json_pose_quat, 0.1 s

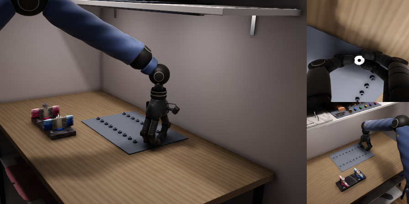R 580 -987 10, 0 0 -100, -96 29 0, 14, tips 0 -19 158, 15 18 159, -15 18 159. Base. Camera -592 -1293 534, 92 26 -29, 28 -96 3
{"arm": {"position": [0.580, -0.987, 0.010], "rotation": [0.001, 0.594, -0.804, 0.001], "gripper": 0.014, "thumb": [0.000, -0.019, 0.158], "index": [0.015, 0.018, 0.159], "middle": [-0.015, 0.018, 0.159]}, "base": [0.000, 0.000, 0.000]}

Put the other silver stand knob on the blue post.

{"arm": {"position": [0.580, -0.984, 0.020], "gripper": 0.000, "thumb": [0.000, -0.016, 0.156], "index": [0.015, 0.015, 0.158], "middle": [-0.015, 0.015, 0.158]}}
